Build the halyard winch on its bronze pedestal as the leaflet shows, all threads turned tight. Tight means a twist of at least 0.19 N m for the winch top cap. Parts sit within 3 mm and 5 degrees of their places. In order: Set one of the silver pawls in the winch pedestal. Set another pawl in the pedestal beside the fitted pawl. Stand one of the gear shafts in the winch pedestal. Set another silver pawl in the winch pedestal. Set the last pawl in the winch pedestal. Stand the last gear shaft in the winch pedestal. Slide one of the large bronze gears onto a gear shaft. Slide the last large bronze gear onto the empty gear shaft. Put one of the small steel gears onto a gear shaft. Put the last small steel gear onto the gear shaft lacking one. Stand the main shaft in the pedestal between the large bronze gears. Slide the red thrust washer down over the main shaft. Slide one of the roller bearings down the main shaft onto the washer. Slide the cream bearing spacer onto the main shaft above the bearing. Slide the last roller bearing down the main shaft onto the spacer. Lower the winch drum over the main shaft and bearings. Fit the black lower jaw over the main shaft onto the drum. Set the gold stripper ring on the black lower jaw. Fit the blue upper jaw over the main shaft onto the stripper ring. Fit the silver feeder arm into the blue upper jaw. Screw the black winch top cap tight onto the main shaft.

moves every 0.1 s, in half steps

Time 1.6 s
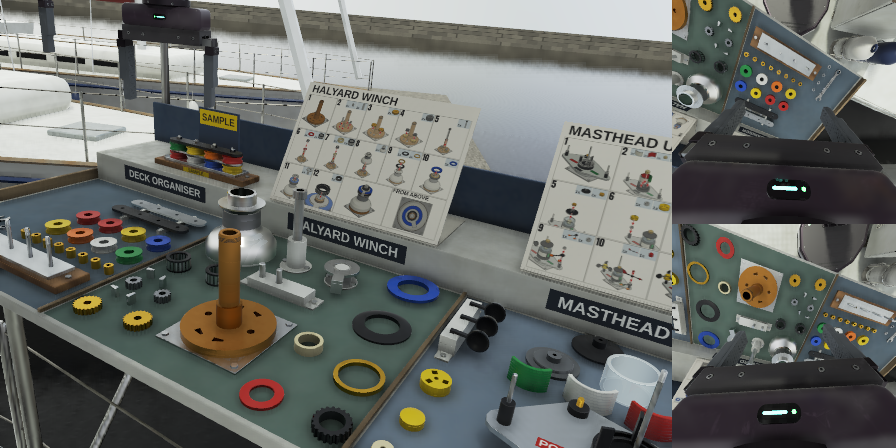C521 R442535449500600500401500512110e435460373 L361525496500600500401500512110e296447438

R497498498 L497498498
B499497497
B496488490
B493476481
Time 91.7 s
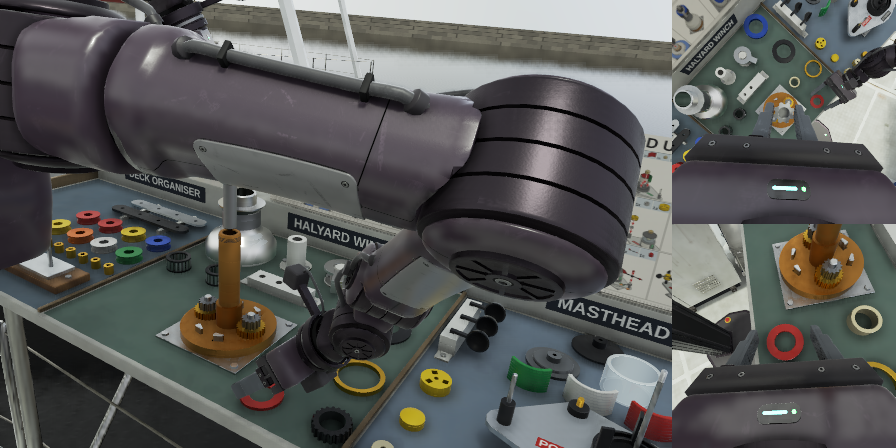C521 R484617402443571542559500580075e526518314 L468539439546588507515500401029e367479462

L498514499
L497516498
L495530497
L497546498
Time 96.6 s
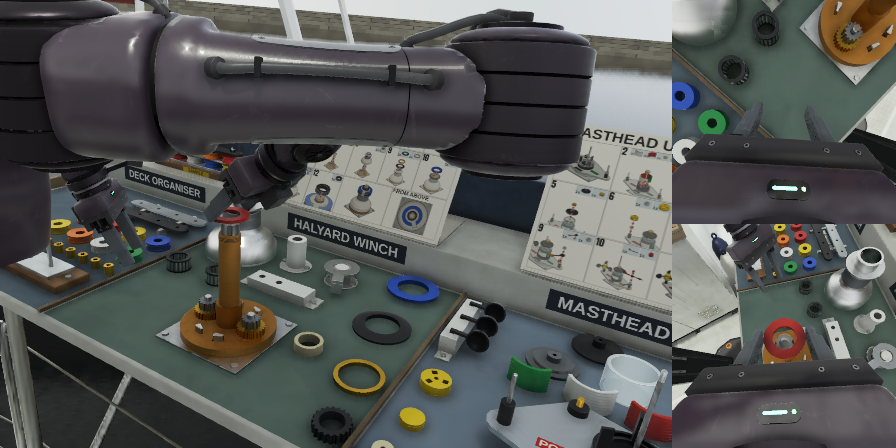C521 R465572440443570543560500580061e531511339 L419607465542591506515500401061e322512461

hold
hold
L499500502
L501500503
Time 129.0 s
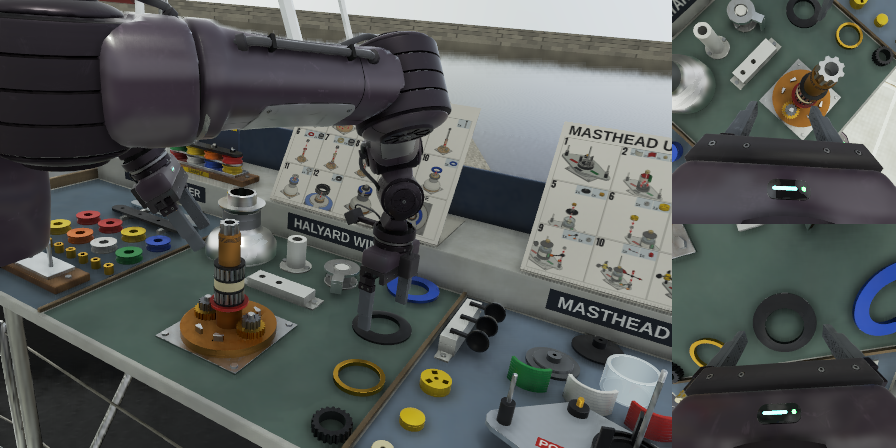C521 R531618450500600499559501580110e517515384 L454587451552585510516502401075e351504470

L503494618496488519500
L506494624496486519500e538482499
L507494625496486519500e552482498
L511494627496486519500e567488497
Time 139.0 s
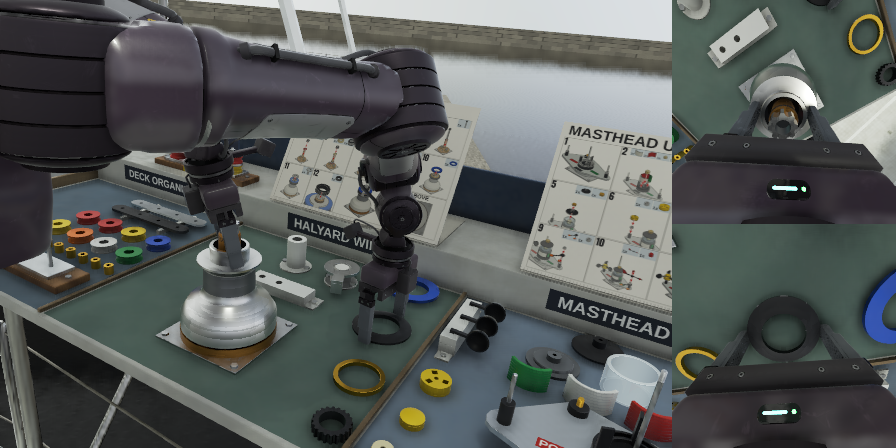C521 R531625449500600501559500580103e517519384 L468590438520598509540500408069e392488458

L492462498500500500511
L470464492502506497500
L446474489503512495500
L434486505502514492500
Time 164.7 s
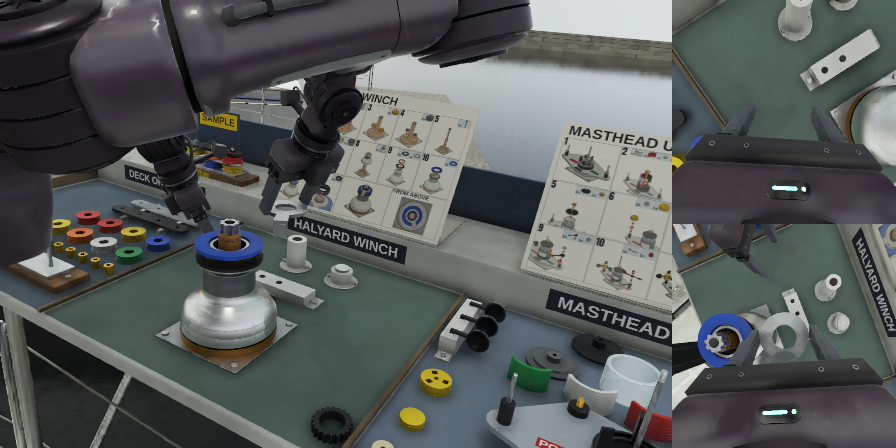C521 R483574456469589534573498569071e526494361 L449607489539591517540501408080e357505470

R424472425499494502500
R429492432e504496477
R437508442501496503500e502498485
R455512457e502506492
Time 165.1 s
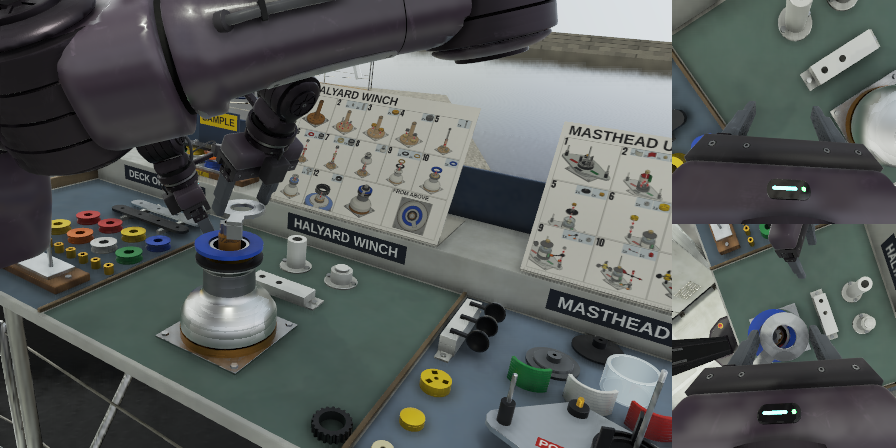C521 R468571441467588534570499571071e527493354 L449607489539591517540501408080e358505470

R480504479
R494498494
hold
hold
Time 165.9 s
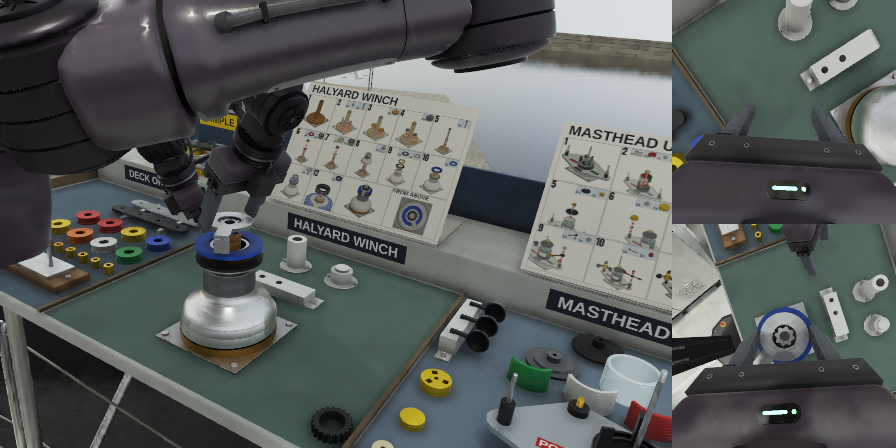C521 R466576439466588532569500572071e527495355 L449607489539591517540501408080e358505470

R499528497500500500500
R498522496
R497518498
R498514499
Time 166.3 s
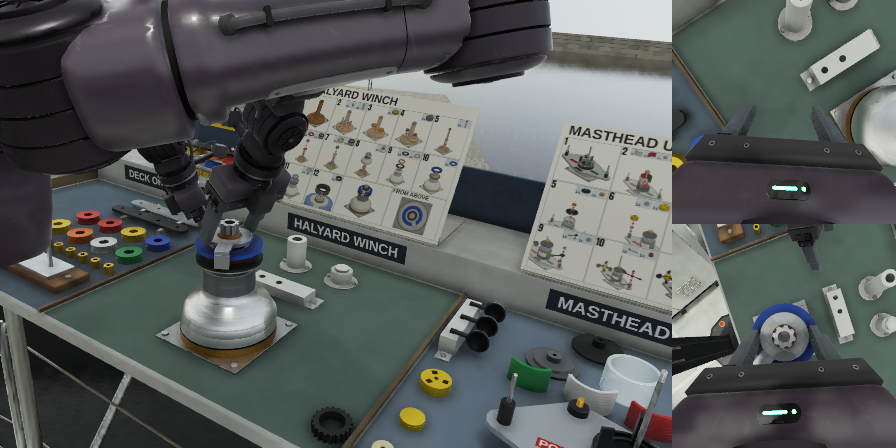C521 R466582439466588532569500572071e528497356 L449607489539591517540501408080e358505470

hold
R499502497
hold
hold
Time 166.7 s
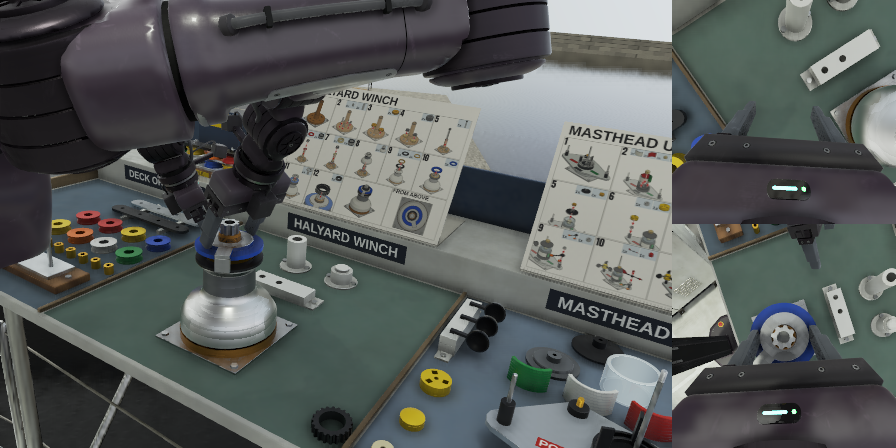C521 R466583439466588533569500572071e528498356 L449607489539591517540501408080e358505470

R498500499500500500510
R498500499500500500508
hold
hold
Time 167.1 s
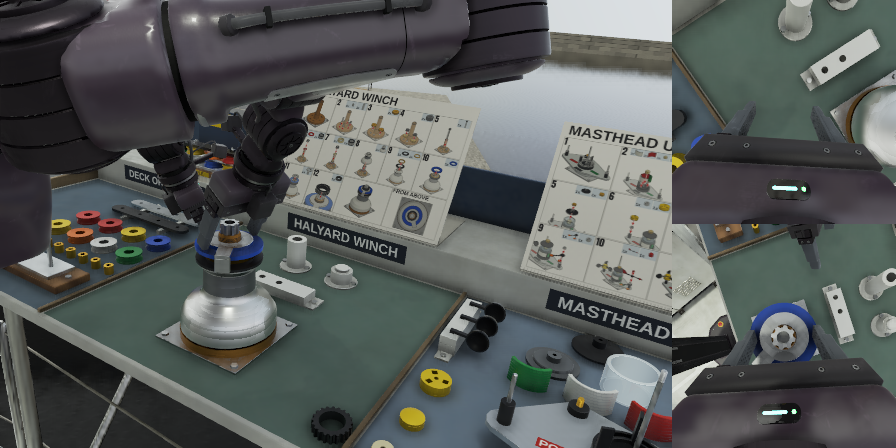C521 R466583439466588533569500572081e528498357 L449607489539591517540501408080e358505470

R499488497
R498468496
R508462486497498498487
R529474463492492493500
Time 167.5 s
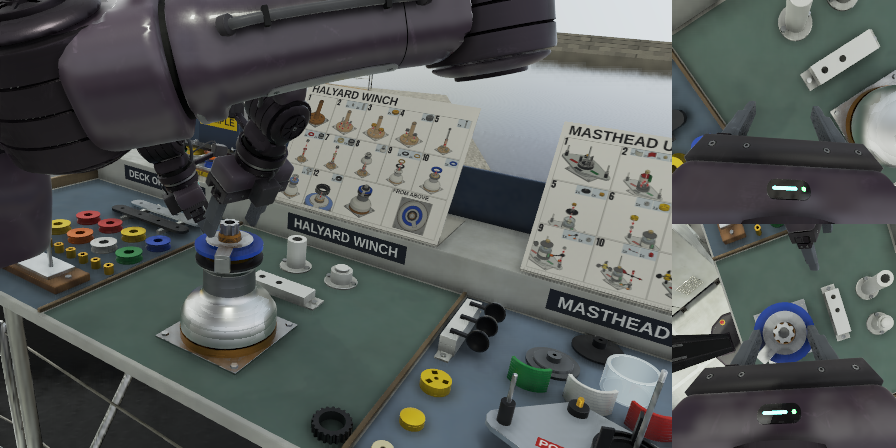C521 R467577437467589530568500573066e528496354 L449607489539591517540501408080e358505470

R545496443490488489500e504488463
R557518431489486487500e503492460
R563536425489484484500
R564552424487484483500
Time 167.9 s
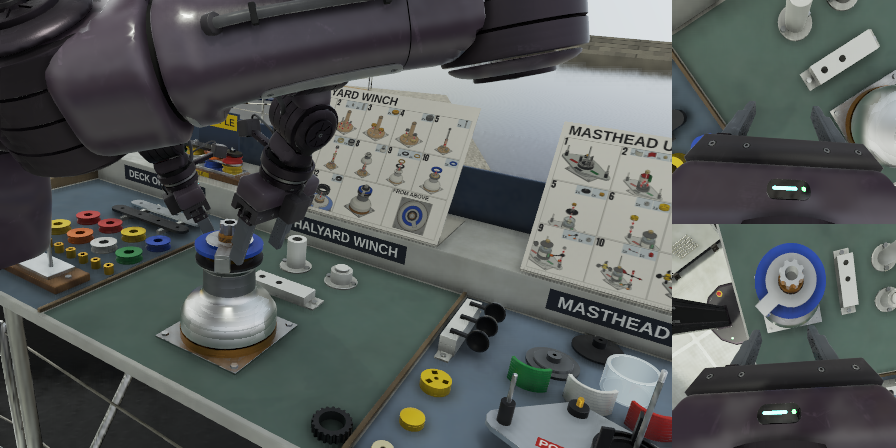C521 R481583422474595520559500580066e529495345 L449607489539591517540501408080e357505470

R565562422487484483500
R563568421487484483500e509534466
R562570423490484482500e508548463
R562574423491484481500e505548464
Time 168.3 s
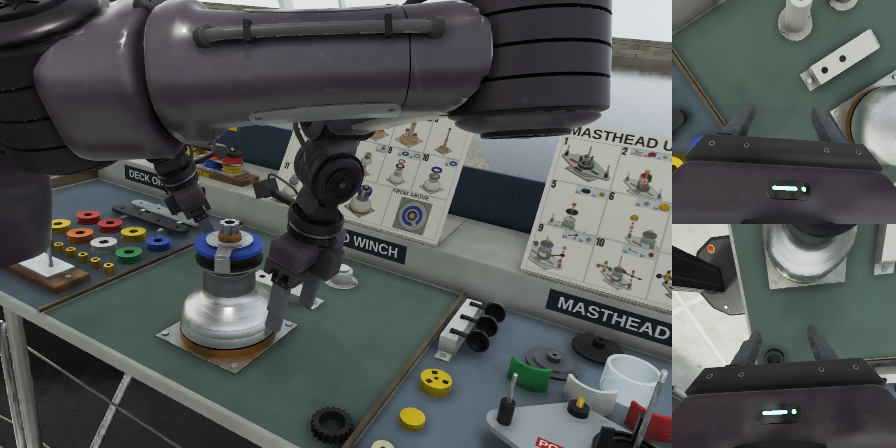C521 R495598405485598509549500587066e530503335 L449607489539591517540501408080e358505470

R561572424491484481500e501542466
R556570429490486482500e500532472
R549562436491488483500e498528476
R543554447495488485500e498524476
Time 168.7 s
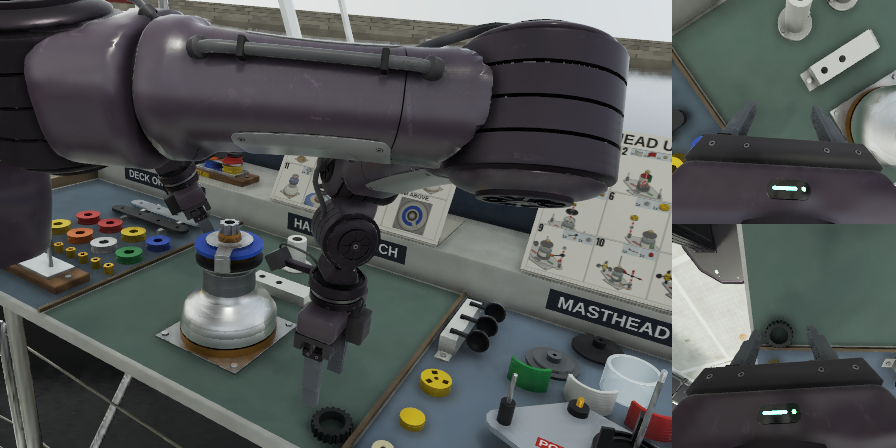C521 R507613390497600501539500592066e530511327 L449607489539591517540501408080e358505470

R530536462497492489500e499516483
R511514481e500504496
R500502496e501500505
R497498501498500499500e502502508
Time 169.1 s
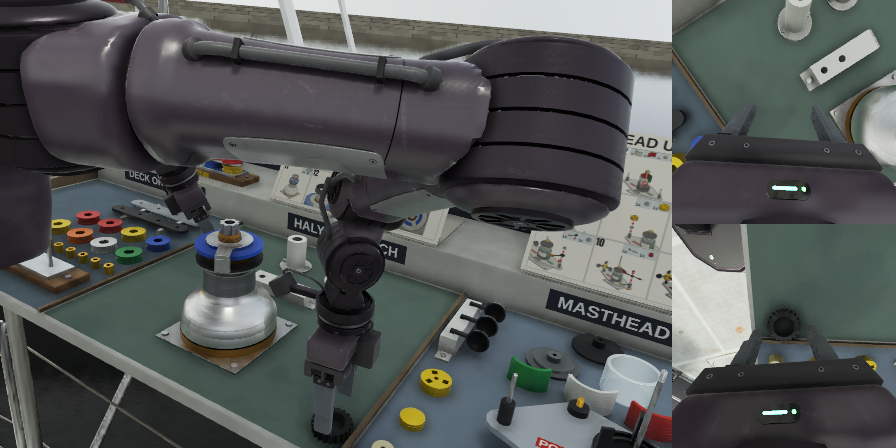C521 R510617387500600500537500593066e530513324 L449607489539591517540501408080e358505470

hold
R497498501
hold
hold
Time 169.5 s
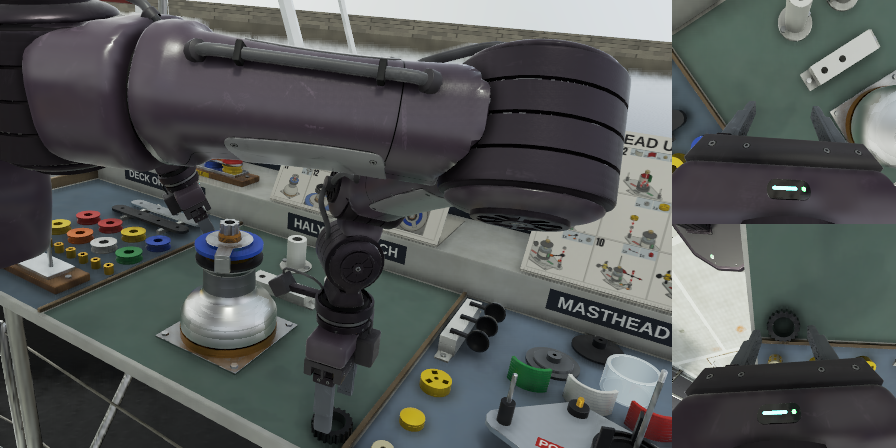C521 R510617387500600499537500593066e530513325 L449607489539591517540501408080e358505470

R498504499
R497512498502500501500
R497520498
R498522499
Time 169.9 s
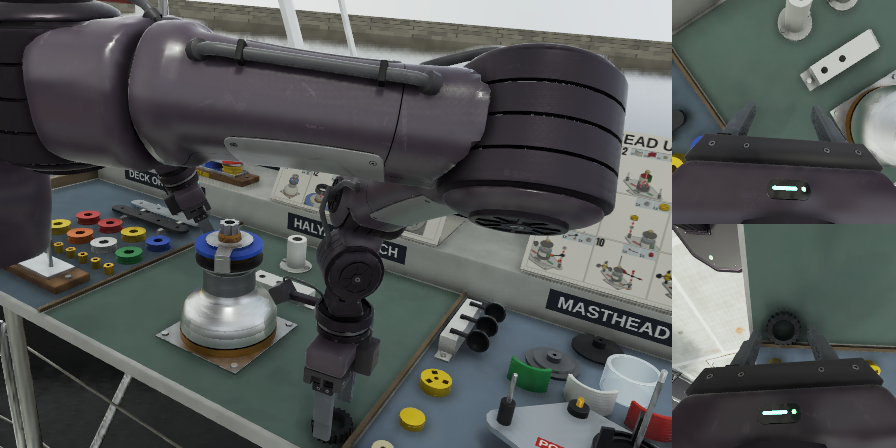C521 R510620387500600500537500593066e530514325 L449607489539591517540501408080e358505470

R497520498
R498516499501500498475
R498510499
hold
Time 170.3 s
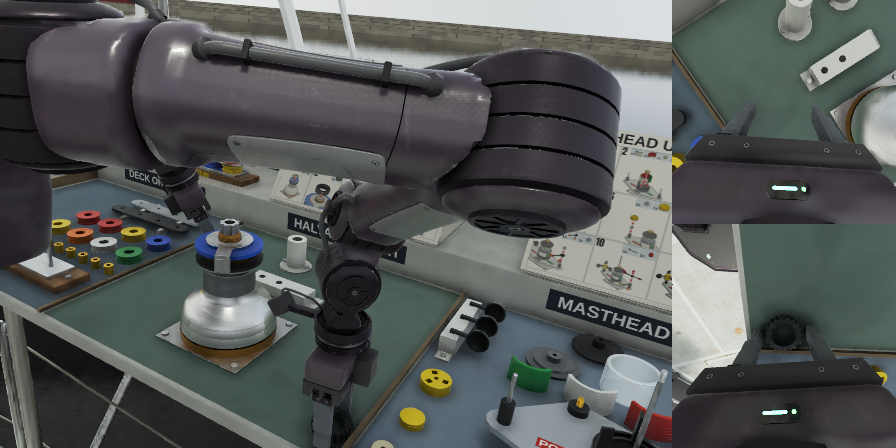C521 R510624387500600500537500593055e530515327 L449607489539591517540501408080e358505470

hold
hold
hold
R498494499
R498476499
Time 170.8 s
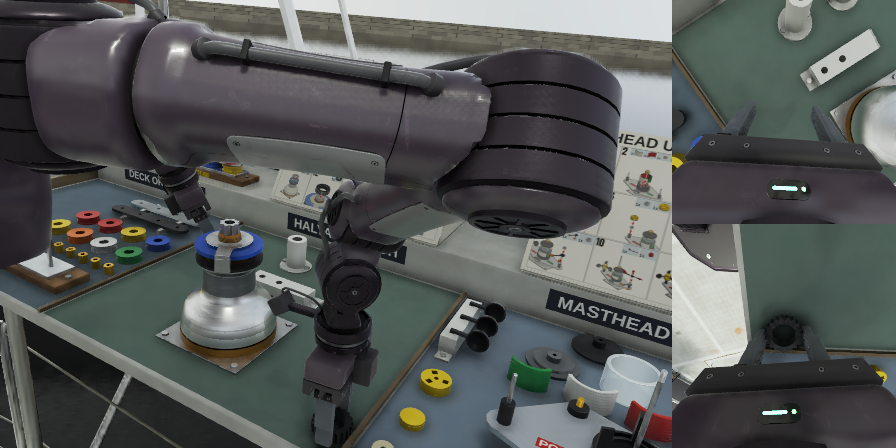C521 R510623387500600500537500593052e530515326 L450607489539591517540501408080e358505470

R495456501500498500500
R484444516501492503500
R471438534501486503500
R460436548499480502500
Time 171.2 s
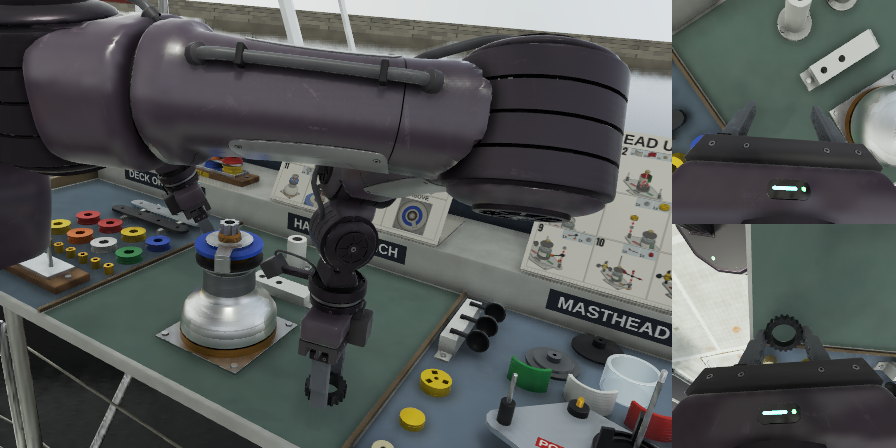C521 R506611392499600501530499596052e530513326 L449606489539591517540501408080e358505470

R455434557499476502500e509466568
R450428561501474503500
R447426562501472503500
R446424561501472503500e489444582
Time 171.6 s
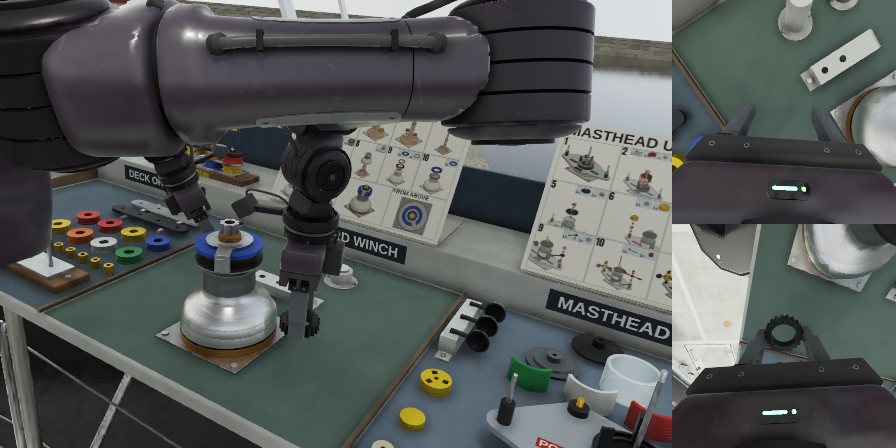C521 R496595406497600501509500600052e531505341 L449607489539591517540501408080e358505470

R446422563500472500500e480422586
R446424563500470500500e470424582
R444428564500470500500e461426577
R445434562501472498500e456438574
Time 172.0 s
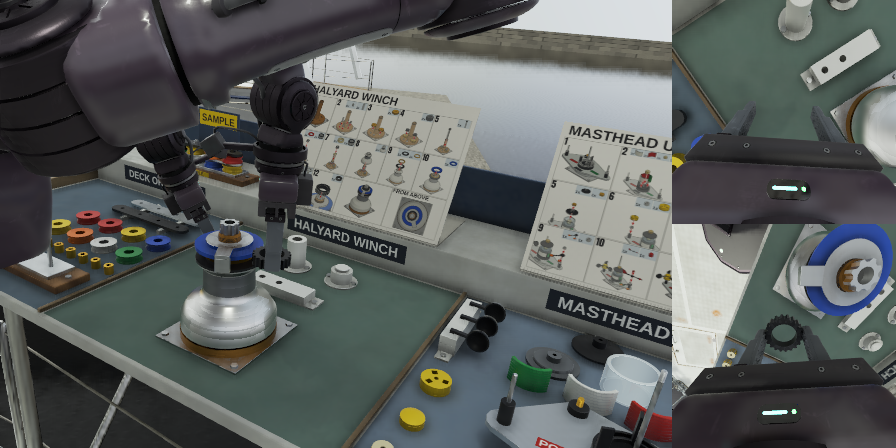C521 R484579420497600500487500599052e525488358 L449607489539591517540501408080e358505470

R443440561501472498500e451442571
R441458560501472498500e444448571
R442476559501474498500e445466570
R445496554501476498500
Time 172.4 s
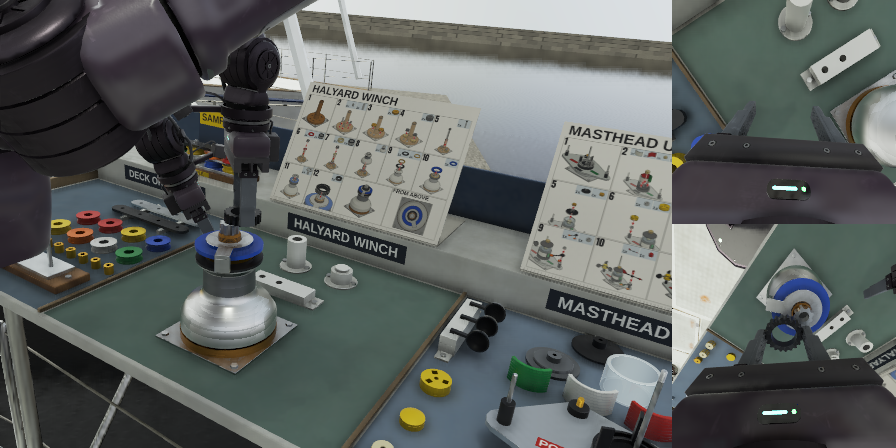C521 R471571434499600499467500594052e513477373 L449607489539591517540501408080e358505470

R454508543501482498500
R472506523503490499500
hold
R500500496
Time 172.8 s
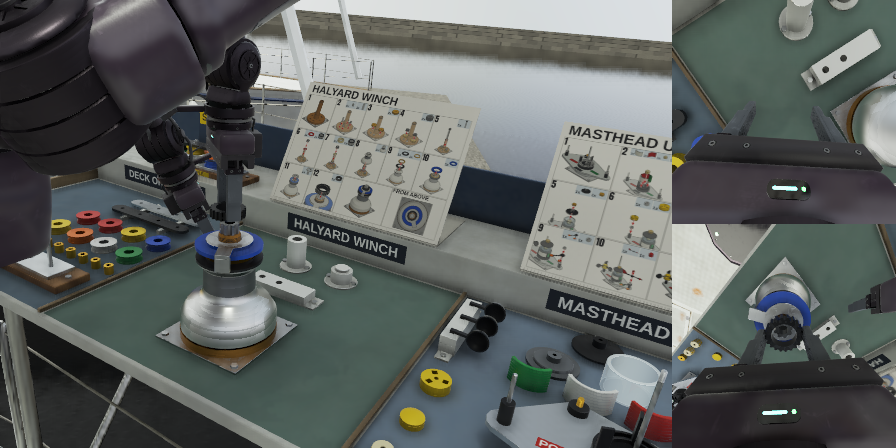C521 R466572438500600500461500592052e508477381 L449607489539591517540500408080e357505470

hold
hold
hold
R501498498
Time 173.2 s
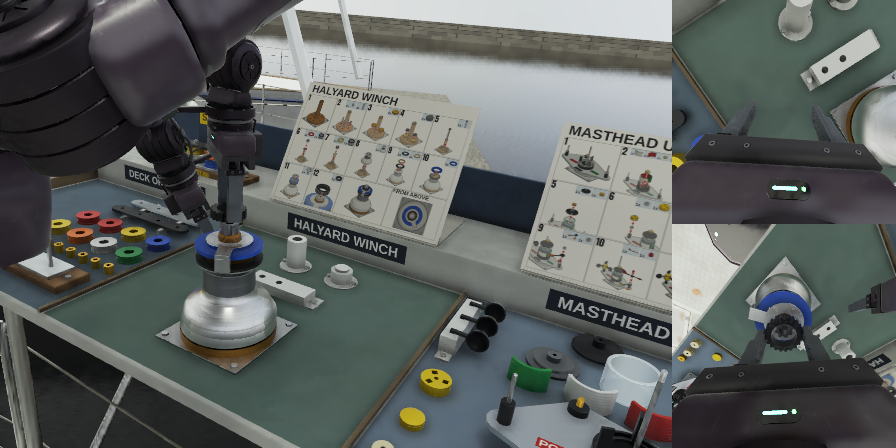C521 R466573438500600500461499592052e508478381 L449607489539591517540501408080e358505470

hold
hold
hold
R502512497
R502524497
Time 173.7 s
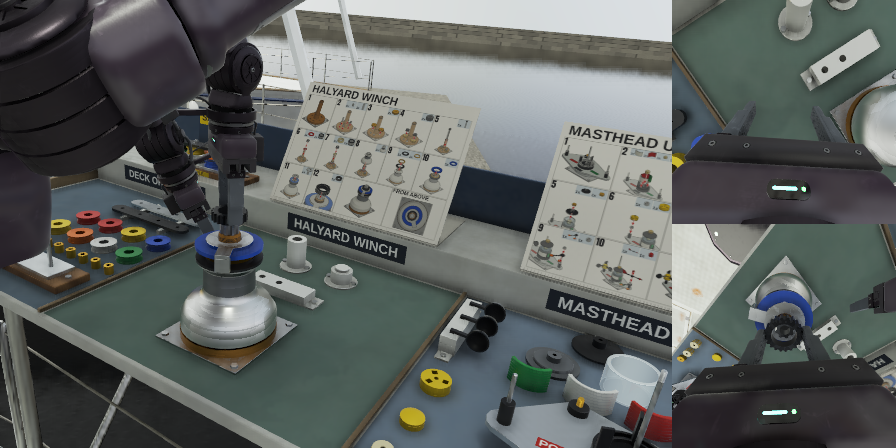C521 R467575438500600500461500592052e508478381 L449607489539591517540501408080e358505470

R501528498
R499526497
R499520497
R499512497
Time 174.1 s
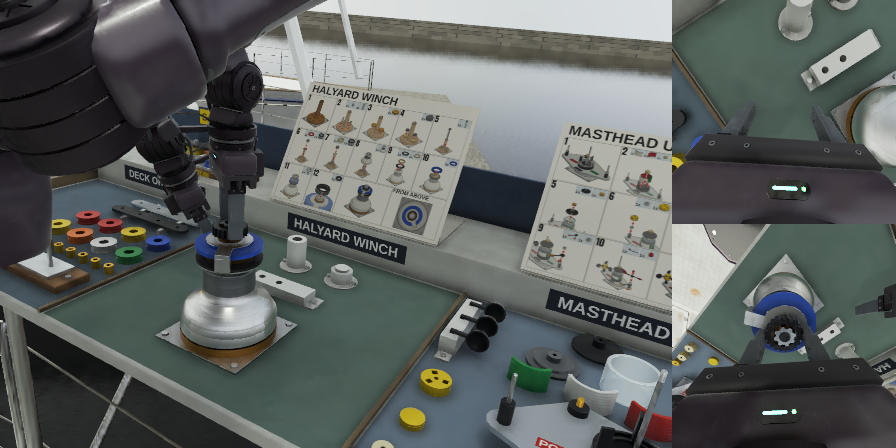C521 R467580438500600500461499592052e509481383 L449607489539591517540501408080e358505470

hold
hold
R500500496498542499500
R500502496498586499500
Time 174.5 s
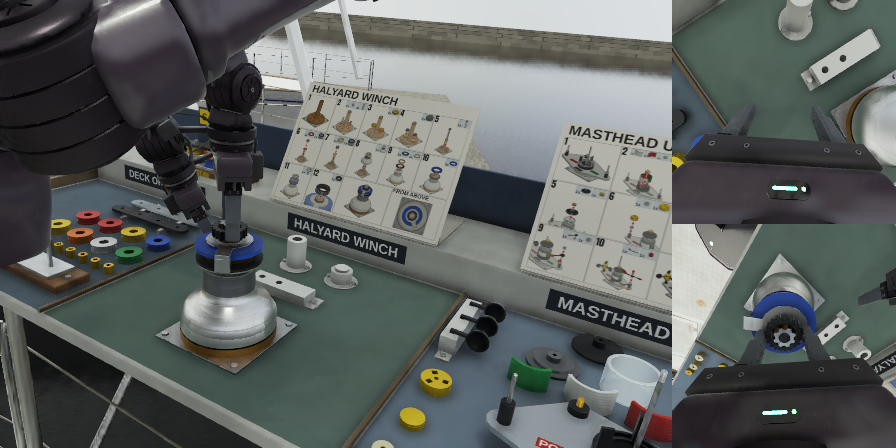C521 R467580438500600500482500598052e509482383 L449607489539591517540501408080e357505470

R500502496500600500500
R499502497500602500500e506518506
R499502497500602500500
R499502497500602500500e497504505
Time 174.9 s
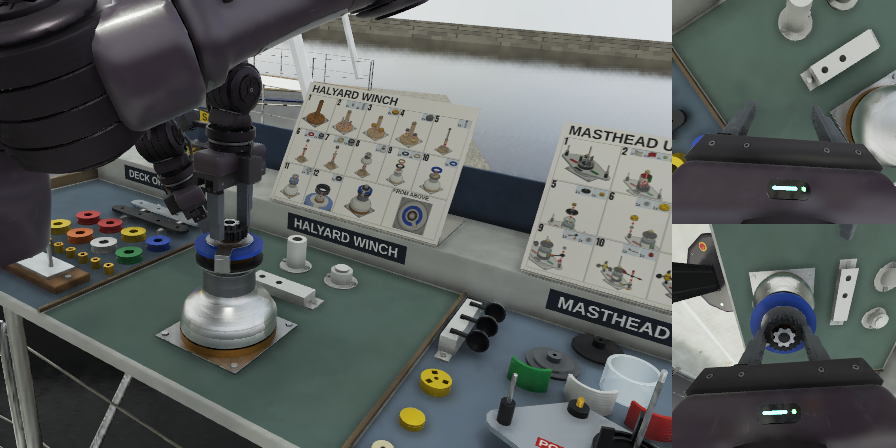C521 R467580438500600500555500583052e511486384 L449607489539591517540501408080e358505470

R499502497500602500500
R501502498500602500500e500506504
R501502498500602500500e495496504
R500502500500602500500
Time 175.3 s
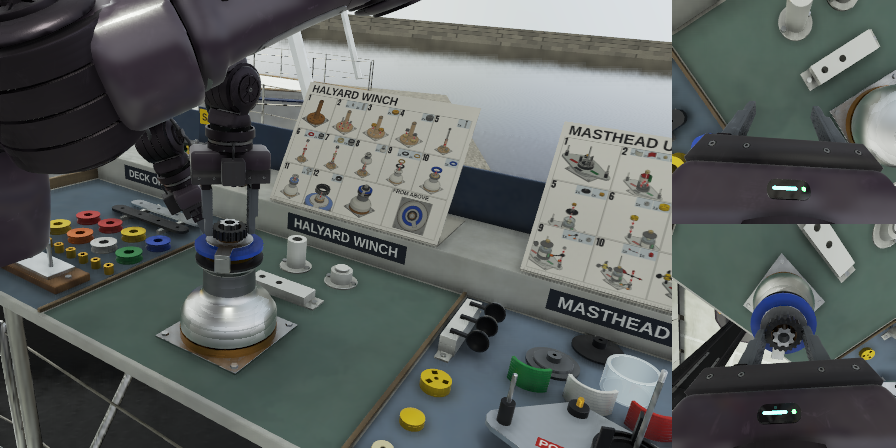C521 R467580438500600500598500522052e511486384 L449607489539591517540501408080e358505470

R502502501500602500500e498502503
R503502499500604500500e496496502
R503502499500604500500
R503502499500602500500e501504503
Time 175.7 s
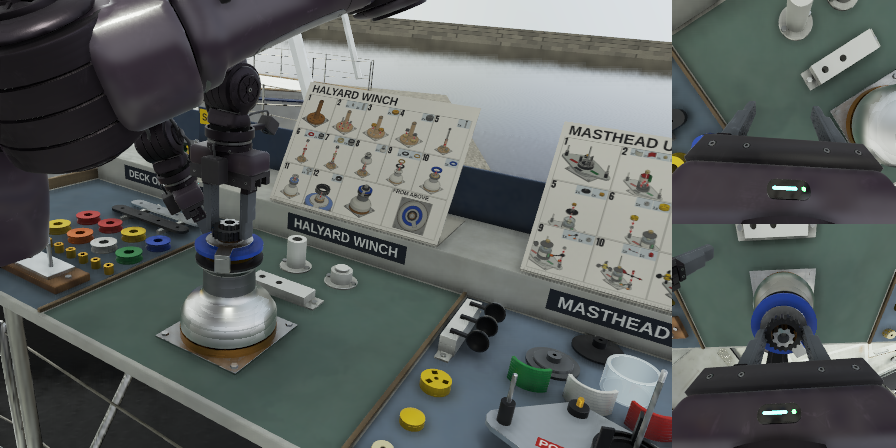C521 R466580438500600499585500447052e511486384 L449607489539591517540500408080e358505470

R503502499502602501500e497496501
R504502500501602498500
R505502499501604498500e499500502
R505502499501604498500
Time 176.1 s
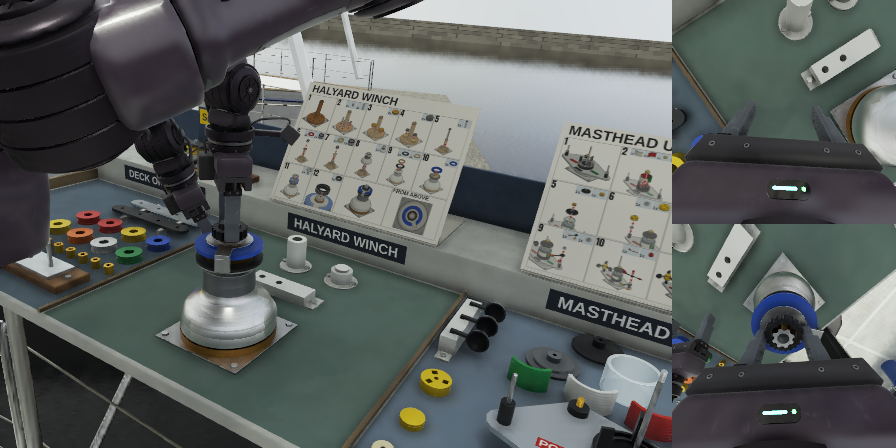C521 R466580438500600500523500403052e511486384 L449607489539591517540500408080e358505470

R505502499501602498500e501506503
R505500499500602500500e495494501
R505502496500604500500
R505502496501604498500e501506503
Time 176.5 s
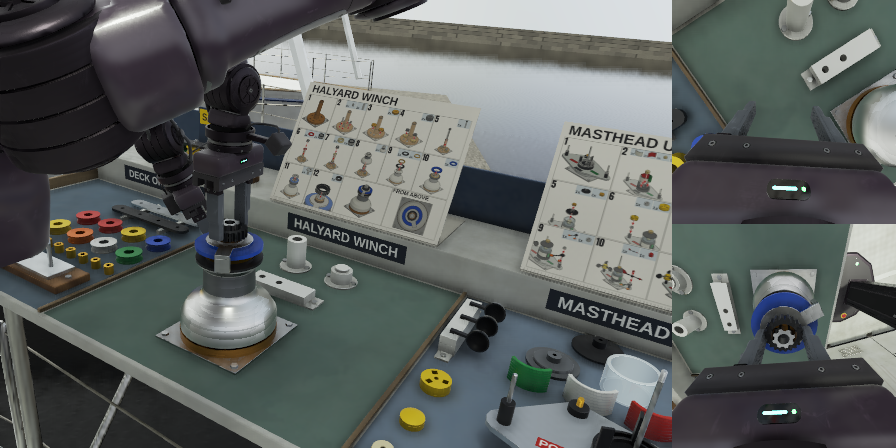C521 R466580438499600500449500414052e511486384 L449607489539591517540500408080e358505470

R505502496500602500500e495496504
R505502496500602500500
R505502496498602499500e497502505
R503502495498602499500e492494505
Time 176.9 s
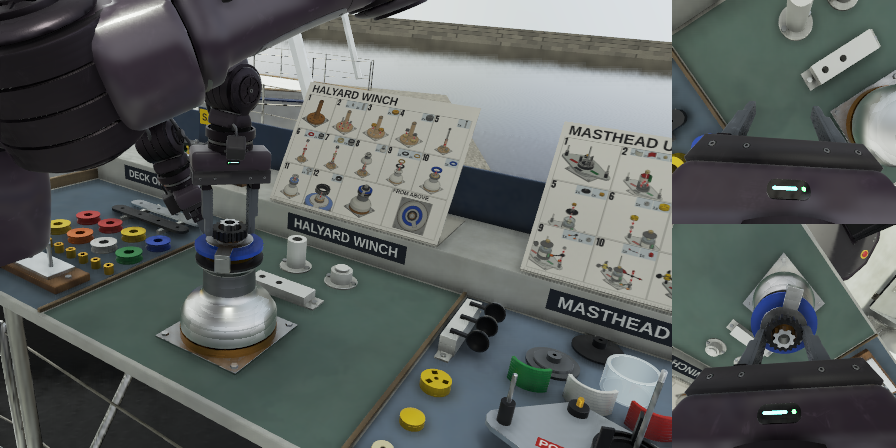C521 R467580439500600500403500474052e511486384 L449607489539591517540500408080e358505470

R503500495498602499500
R503502495500596500511
R503502495500560500500
R501500494498522499500
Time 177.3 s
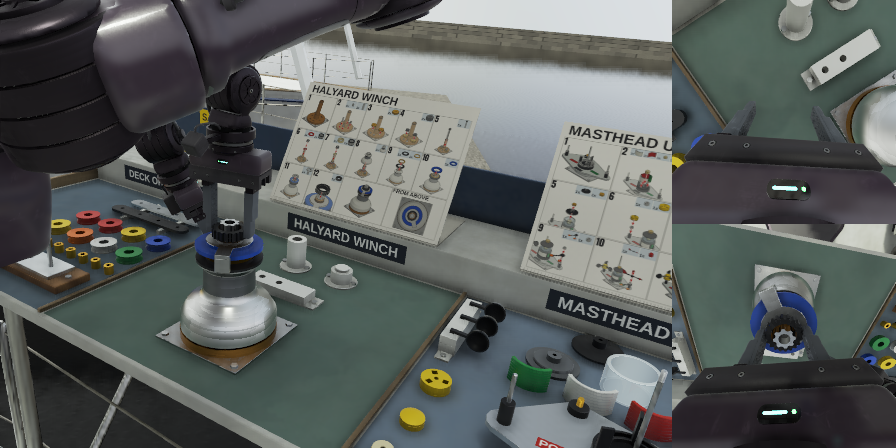C521 R467580439500600500404500529053e512488384 L449607489539591517540500408080e358505470

hold
hold
R501500498
hold
hold
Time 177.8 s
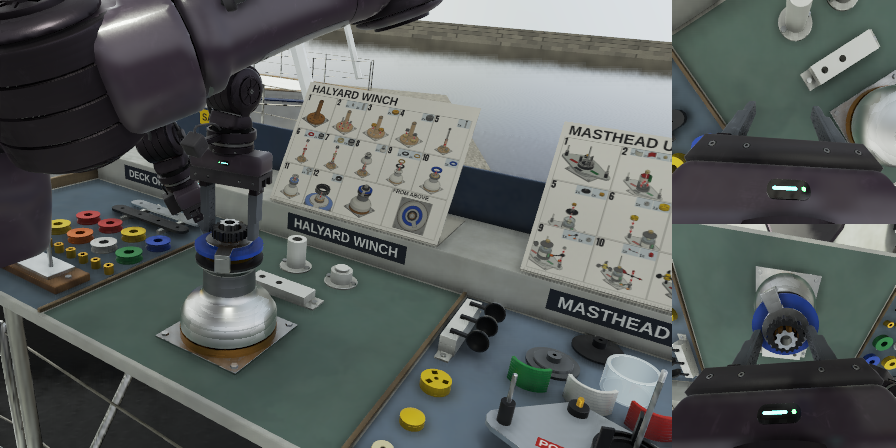C521 R467581438500600500404500529063e512489384 L449607489539591517540501408080e358505470

hold
hold
hold
R498498496
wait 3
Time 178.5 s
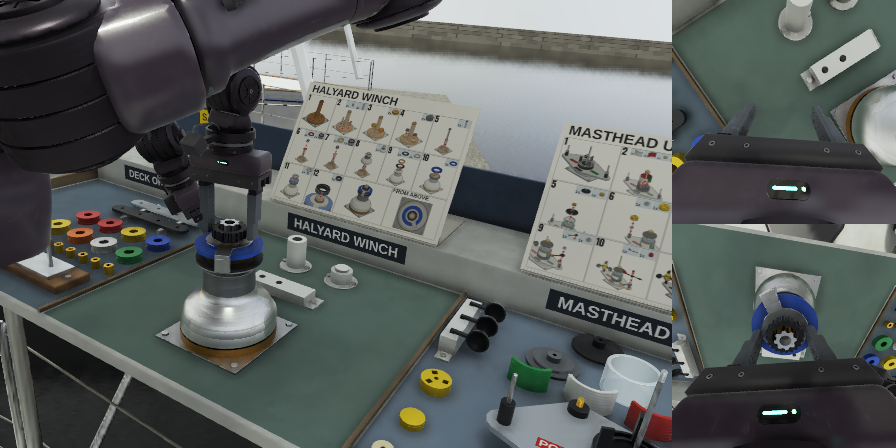C521 R467581438500600500404500529063e512489384 L449607489539591517540501408080e358505470

R499498497500456500500e493486500
R499498497500410500500
R499498497500394500500
R499498497500394500500e488476500
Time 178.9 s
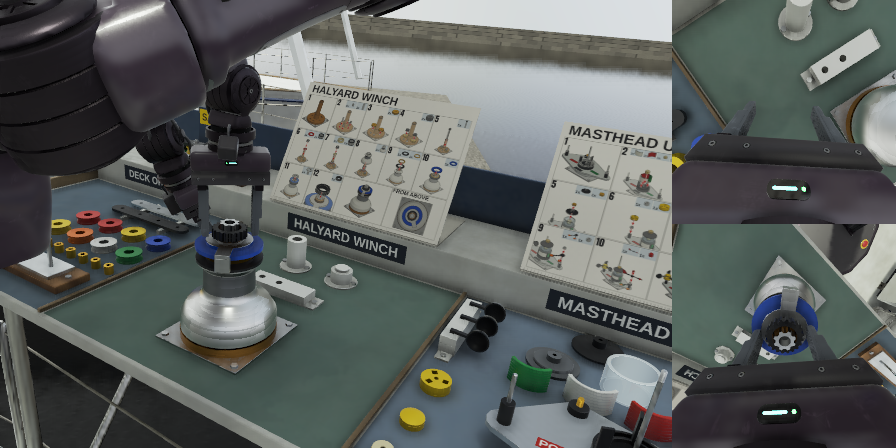C521 R467581438500600500406500466063e510485384 L449607489539591517540501408080e357505470

R499498497502394501500
R499498497500394500500
R499498497500394500500e485480503
R501498498500394500500
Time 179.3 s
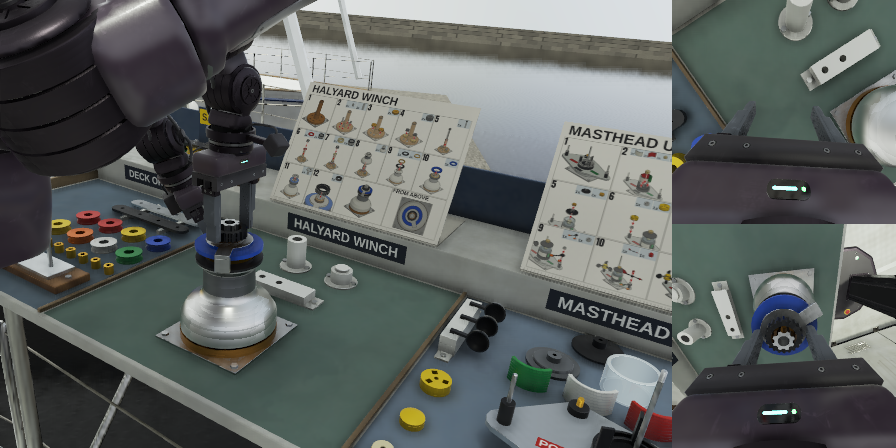C521 R467580438500600500459500409063e508480383 L449607489539591517540501408080e357505470

R499498497500394500500
R498498499500394500500e482476503
R499498497500394500500
R499500497500394500500
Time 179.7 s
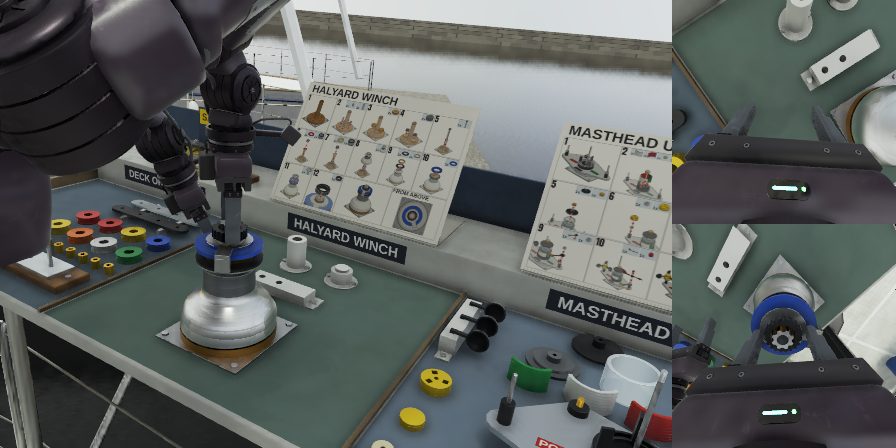C521 R467580438500600500538500407063e504475383 L449607489539591517540501408080e358505470

R499500497500394500500e478478501
R499498497502394501500
R499498497502394501500e492492502
R499498497500394500500
